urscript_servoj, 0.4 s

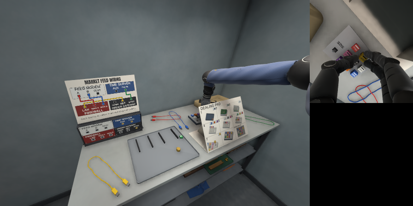R joints 113 28 -128 72 -70 27 -30, 950 -315 69, 1 1 -100, -95 32 0, 13, tips 0 -19 176, 15 16 177, -15 18 178. Torso joints 550. Base. Camera 148 6 594, 88 11 -46, 12 -99 0
servoj([1.9665, 0.4961, -2.2264, 1.2528, -1.2258, 0.4640, -0.5214])
rq_move(232)
set_thumb([0.000, -0.019, 0.176])
set_index([0.015, 0.016, 0.177])
set_middle([-0.015, 0.018, 0.178])
set_torso([0.550])
set_base([0.000, 0.000, 0.0000])

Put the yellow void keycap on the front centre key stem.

servoj([1.9551, 0.4911, -2.2291, 1.2557, -1.2185, 0.4499, -0.4181])
rq_move(239)
set_thumb([0.000, -0.017, 0.176])
set_index([0.015, 0.014, 0.177])
set_middle([-0.015, 0.015, 0.177])
set_base([0.000, 0.000, 0.0003])
